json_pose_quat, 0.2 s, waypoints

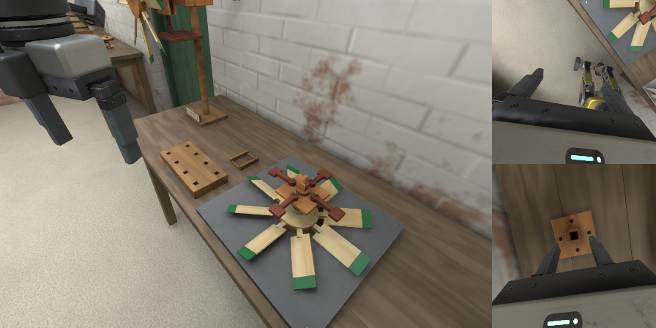R 353 -657 70, -20 -35 -91, -87 49 0, 56. L 278 294 376, 0 0 -100, 0 -100 0, 110. Base. Camera 120 29 535, 73 26 -63, 34 -94 0
{"right": {"position": [0.353, -0.657, 0.070], "rotation": [0.180, 0.491, -0.846, 0.105], "gripper": 0.056}, "left": {"position": [0.278, 0.294, 0.376], "rotation": [0.000, -1.000, 0.000, 0.000], "gripper": 0.110}, "base": [0.000, 0.000, 0.000]}

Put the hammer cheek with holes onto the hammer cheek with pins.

{"right": {"position": [0.350, -0.662, 0.053], "rotation": [0.178, 0.496, -0.844, 0.102]}}
